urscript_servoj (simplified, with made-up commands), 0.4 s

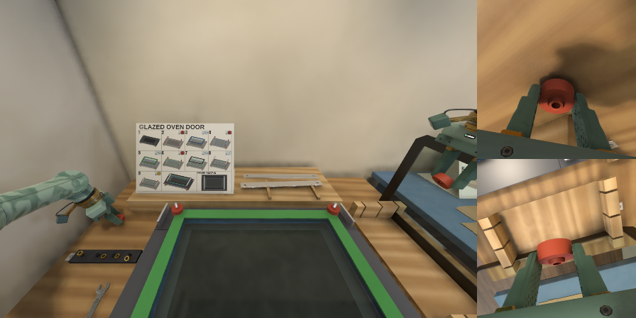R joints 128 66 -98 74 149 -139 -25, 508 -506 302, 0 0 -100, 100 -7 0, 36. L joints 94 47 -110 39 144 -73 132, 626 481 16, 19 -23 -96, 77 64 0, 36. Torso joints 245. Base. Head 0 30. Camera 197 0 534, 87 0 -50, 0 -100 0
right: servoj([2.2426, 1.1538, -1.7159, 1.2921, 2.5962, -2.4212, -0.4396])
right: rq_move(172)
left: servoj([1.6320, 0.8242, -1.9170, 0.6831, 2.5173, -1.2657, 2.3086])
left: rq_move(171)
set_torso([0.245])
set_base([0.000, 0.000, 0.0000])
set_head([0.0017, 0.5234])

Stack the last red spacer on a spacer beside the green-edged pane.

right: rq_move(182)
left: servoj([1.8033, 0.9081, -1.9197, 0.8352, 2.4738, -1.3955, 2.4682])
left: rq_move(182)
